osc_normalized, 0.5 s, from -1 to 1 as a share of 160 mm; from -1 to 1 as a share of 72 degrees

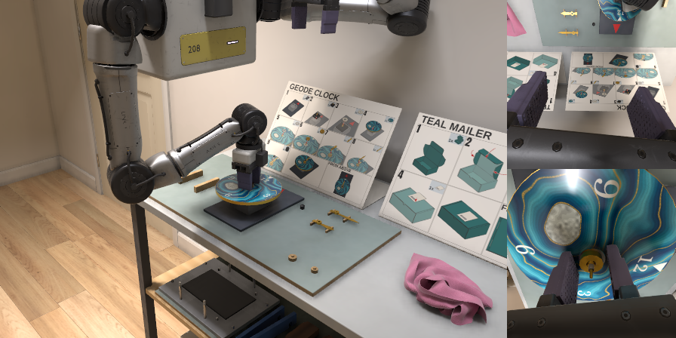R 173 35 98, 0 0 -100, -31 95 0, 36. L 275 145 503, 1 -5 -100, -98 18 -2, 94. Base. Camera 1006 -779 670, -64 64 -42, 70 71 1

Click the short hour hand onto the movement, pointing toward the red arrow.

[-0.003, 0.000, 0.006, 0.004, 0.000, 0.794, 0.24, 0.000, 0.000, 0.000, 0.000, 0.000, 0.000, -1.00, 0.000, 0.000, 0.000]
